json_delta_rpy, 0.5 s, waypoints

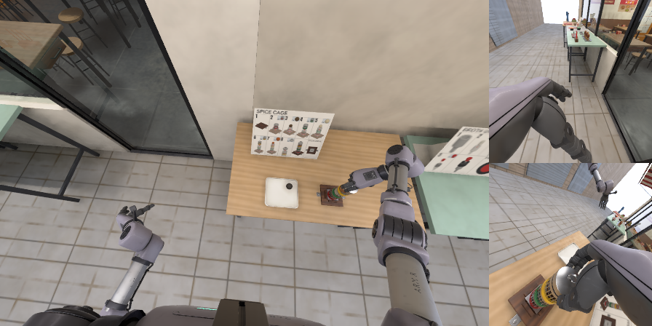R 441 -482 214, 0 0 -100, -30 95 0, 50, tips 15 13 124, 23 79 126, 5 79 125, -12 43 56, -28 40 50. L 259 476 228, 57 6 -82, 24 -97 10, 96, tips 15 12 123, 26 -105 124, 5 -106 125, -16 -106 122, -40 -102 103. Base. Camera 216 5 993, 36 3 -93, 9 -100 0

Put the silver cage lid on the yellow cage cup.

{"right": {"position": {"x": -0.7, "y": 0.0, "z": -2.4}, "rotation": {"roll": -0.1, "pitch": -0.3, "yaw": -52.9}, "grip": 0.37, "thumb": {"thumb_x": 1.5, "thumb_y": 18.3, "thumb_z": -2.5}, "index": {"index_x": -0.9, "index_y": -9.4, "index_z": -1.0}, "middle": {"middle_x": 0.0, "middle_y": -9.3, "middle_z": -2.0}, "ring": {"ring_x": 0.2, "ring_y": -0.8, "ring_z": 0.7}, "little": {"little_x": 0.2, "little_y": 0.1, "little_z": -0.1}}, "left": {"position": {"x": -0.6, "y": 0.0, "z": 0.0}}}
